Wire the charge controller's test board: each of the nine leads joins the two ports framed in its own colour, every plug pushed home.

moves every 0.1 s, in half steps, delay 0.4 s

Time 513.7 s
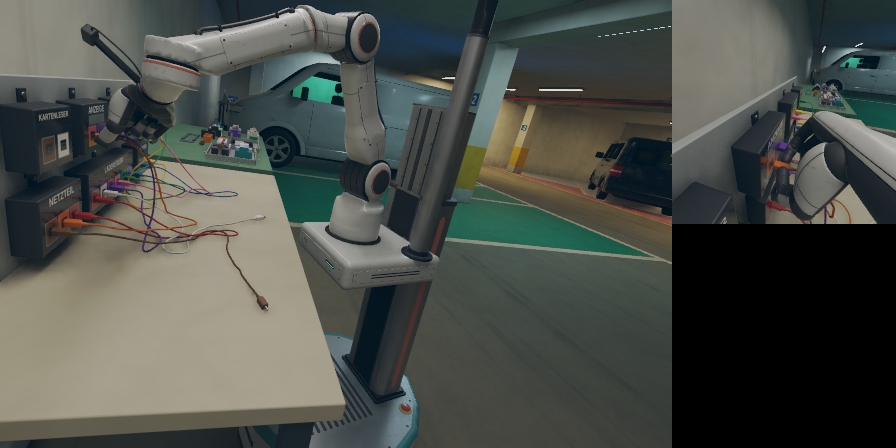C518 R383545440444583504479481596000t525552654i526580656m509564589r485561579l468560572e501467474

Rt504530482i507471480
hold
hold
R487500496
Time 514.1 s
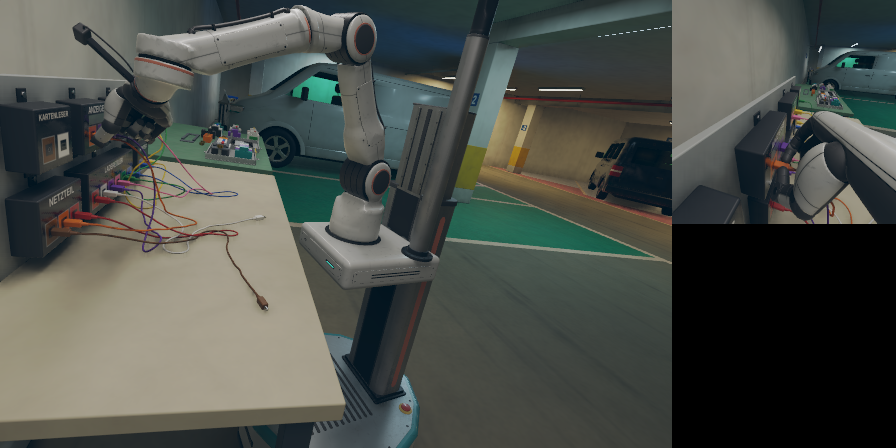C518 R382546440444583505481481596000t525552654i526580656m509564589r485561579l468560572e499468472

R491498497
R499498501
R503498503t502516492i503484491
R503498503t500500499i500499500
Rt500499500i500501500
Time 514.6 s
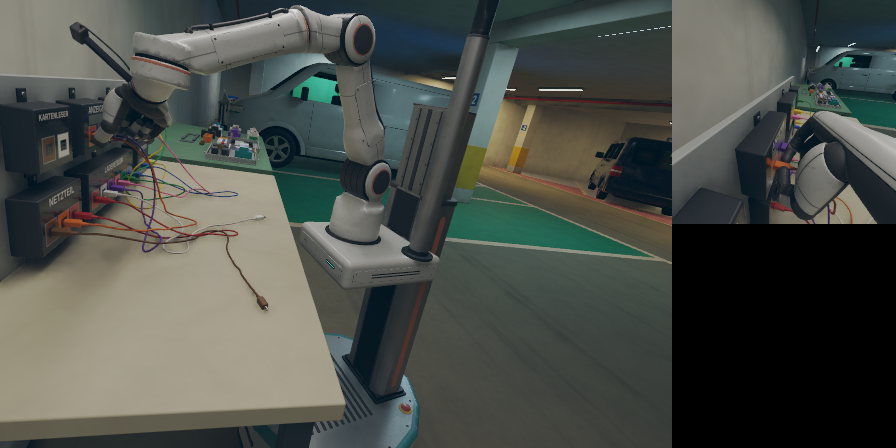C518 R382545440444583506483481597000t524553653i526581657m509564589r485561579l468560572e499468472

R501498501t500498500i500502500
Rt500498500i500502500
Rt500497500i500502500
Rt500494500i499506499m500499506r500498505l501497503
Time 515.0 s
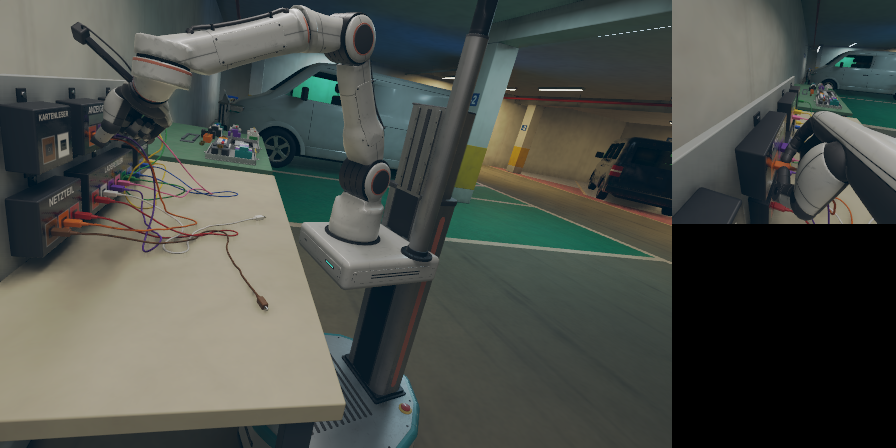C518 R382545440444583506482481597000t524552654i526581657m509564589r485561579l468560572e499468472

Rt500496500m500499508l500498504
Rt500497501m500499508r500497510l501497508
Rt501499501i500501500m500500508r500499506l501499505
R501492501m500500503r500500505
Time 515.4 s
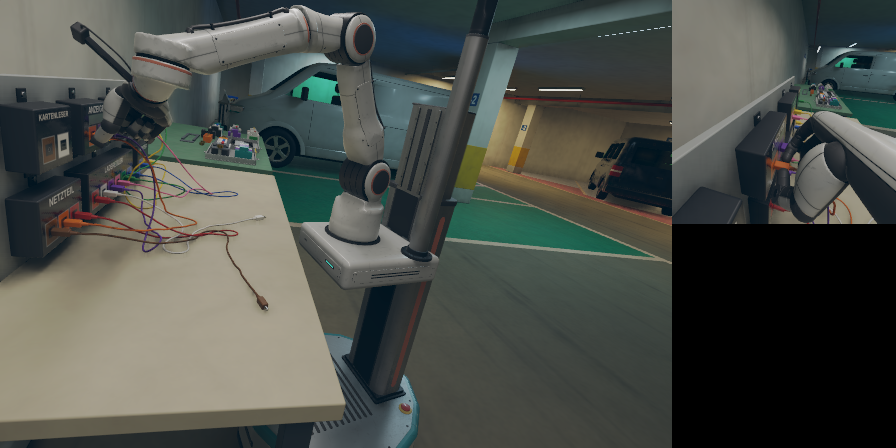C518 R382545440444583506482481597003t524549654i526584657m509564589r485561579l468560572e499468472

R504484498i500499500m500500503r500500503l501500502
R507476496m500500503r500500503l501500502
R510468498r500500503l500500502
R518466501m500500503r500499502l500500503
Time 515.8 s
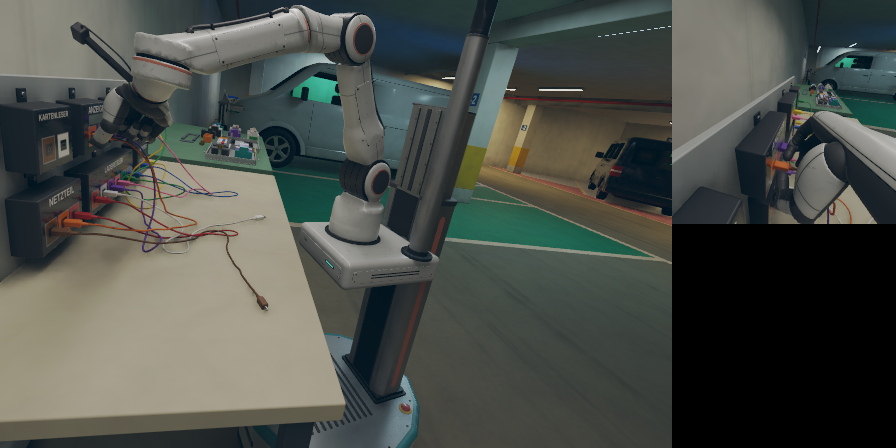C518 R382545440444583506482481597009t524545655i525589656m509562601r486558589l469556580e500468472

R531468505m500500503r500499502
R528478505
R513490504l501499501
R503498503
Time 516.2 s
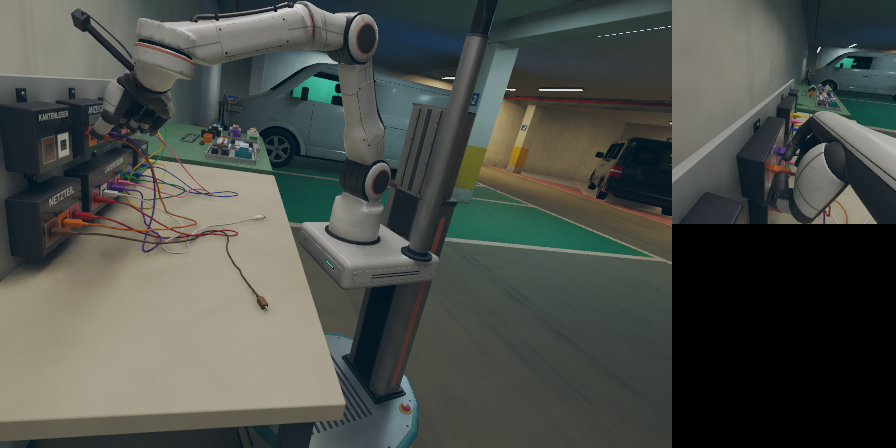C518 R384539439444583506482481597009t525545655i525588656m509562603r486558593l469556582e502466473

hold
hold
B500503500
B500511500
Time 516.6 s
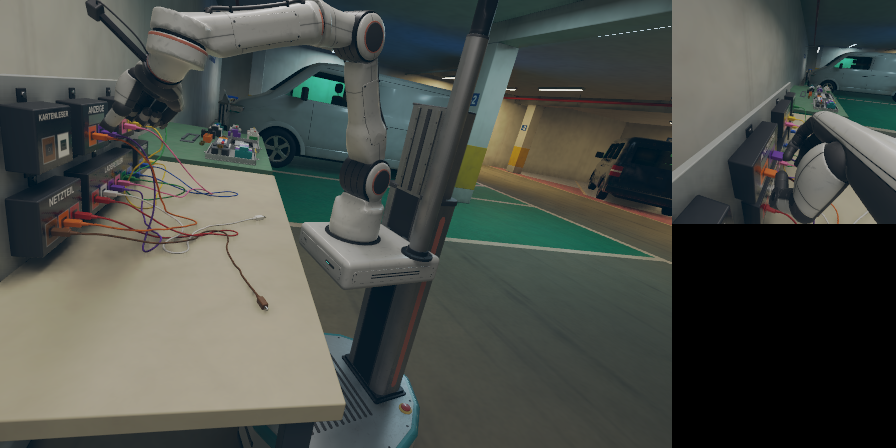C518 R388536439444583506482481596009t525545655i525588656m509562606r486557594l470555585e505465475

B500523500
B499535500
B499545500
R504498498 B499552500
B499559500
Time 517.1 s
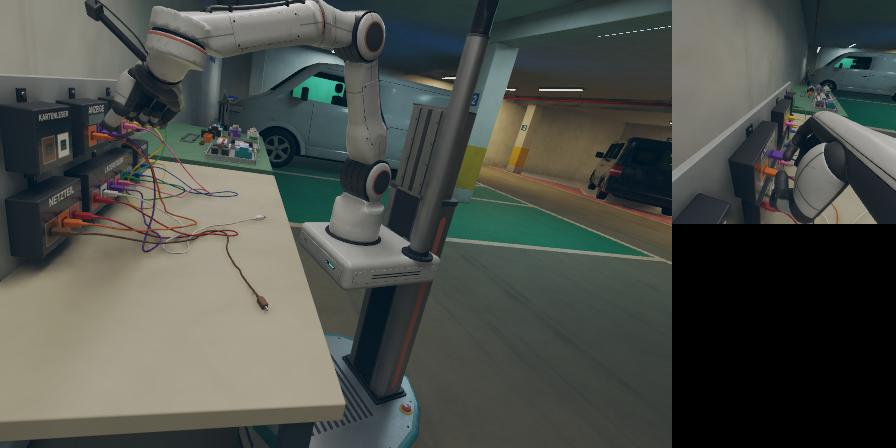C518 R389536437444583505482481597009t525545655i525588656m509562606r486557594l470555585e507465471

B498562500
B498564501
B499562501
B499559500
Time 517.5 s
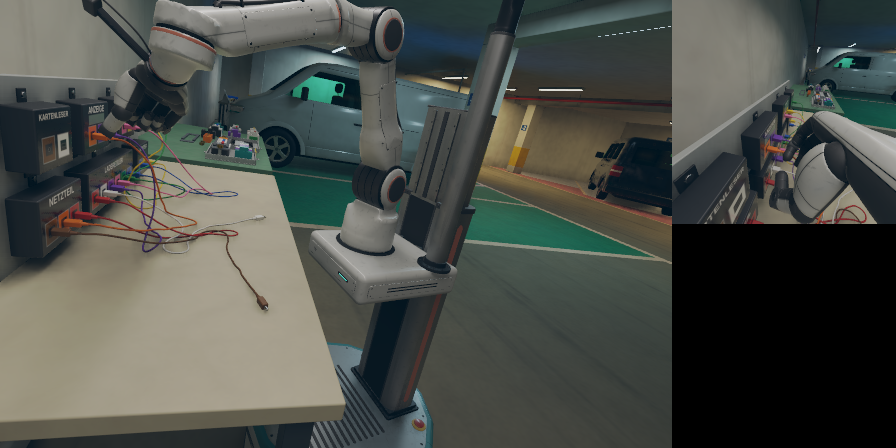C518 R399536419444583505482481597009t525545655i525588656m509562606r486557594l470555585e518465451

B499553500
B499545500
B499536500
B499525500
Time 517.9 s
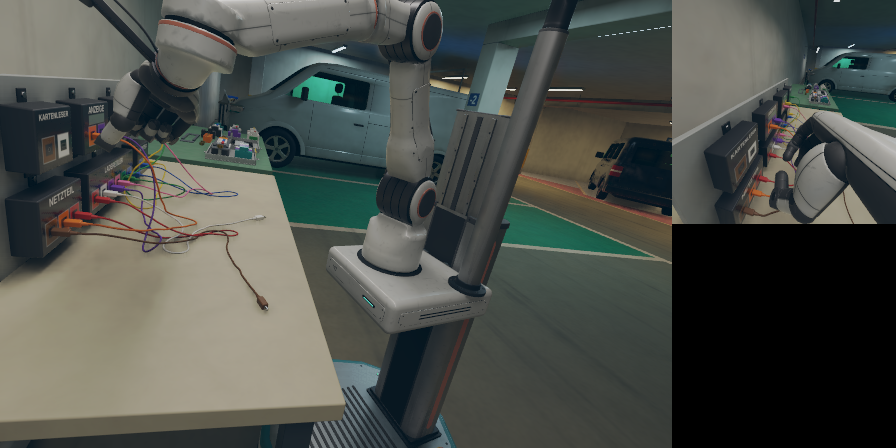C518 R412536396444583506482481596009t525545655i525588656m509562606r486557594l470555585e529465433

B499513500
hold
hold
hold
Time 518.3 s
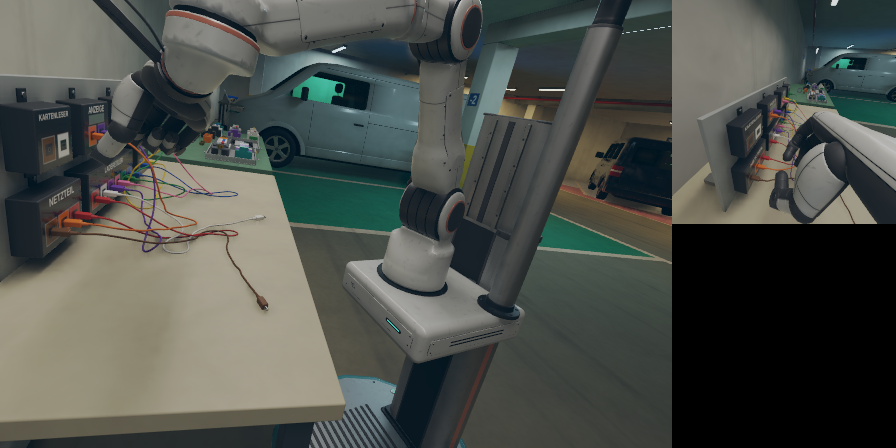C518 R422536379444583506482481596009t525545655i525588656m509562606r486557594l470555585e539465415

hold
hold
hold
hold
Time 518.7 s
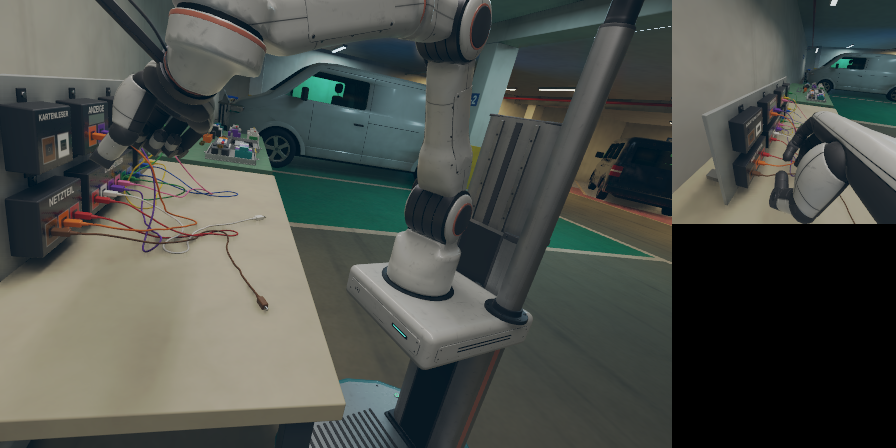C518 R423536377444583506482481597009t525545655i525588656m509562606r486557594l470555585e540465412

R506494525492516503500t500496500i500504500
R513492553485532505500
R521502583482542505500
R527516605484548502500
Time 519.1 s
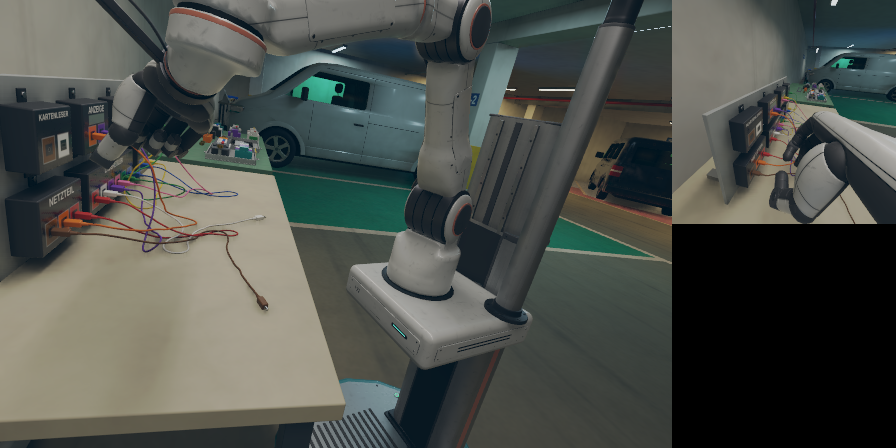C518 R424536376444583506482481596009t525545655i525588656m509562606r486557594l470555585e540465412

R528522617486552500500
R528526617490552499500
R528530614491552497500
R526532612493554499500
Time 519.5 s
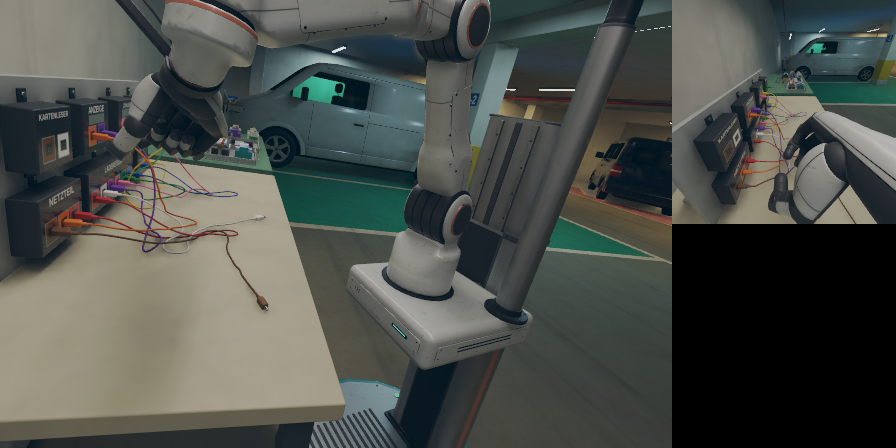C518 R427537390444582511507492599014t524541655i525592656m509562606r486557594l470555585e541464415

R526534615496556499500
R525536614497556497500
R525536611497558497500
R525538614497560497500
